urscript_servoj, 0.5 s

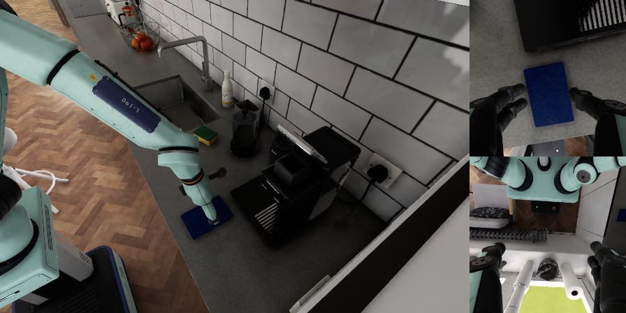R joints -52 25 8 55 -85 159 -105, 365 47 532, 0 0 -100, 0 100 0, 152, tips 0 -92 177, 15 90 178, -15 90 178. L joints 60 8 -1 114 -36 39 119, 260 701 59, 0 18 -98, 99 -14 -3, 79, tips 0 50 177, 15 -51 178, -15 -51 178. Torso joints 542. Camera 612 560 678, -57 39 -73, 55 83 1
servoj([-0.9002, 0.4356, 0.1347, 0.9621, -1.4788, 2.7770, -1.8396]) # right
rq_move(0) # right
set_thumb([0.000, -0.092, 0.177]) # right
set_index([0.015, 0.090, 0.178]) # right
set_middle([-0.015, 0.090, 0.178]) # right
servoj([1.0553, 0.1446, -0.0160, 1.9816, -0.6277, 0.6814, 2.0736]) # left
rq_move(123) # left
set_thumb([0.000, 0.050, 0.177]) # left
set_index([0.015, -0.051, 0.178]) # left
set_middle([-0.015, -0.051, 0.178]) # left
set_torso([0.542])

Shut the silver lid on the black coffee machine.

servoj([-0.8996, 0.4356, 0.1352, 0.9624, -1.4774, 2.7752, -1.8380]) # right
servoj([0.9387, 0.0409, 0.0180, 1.8535, -0.7590, 0.8554, 2.1039]) # left
rq_move(119) # left
set_thumb([0.000, 0.052, 0.177]) # left
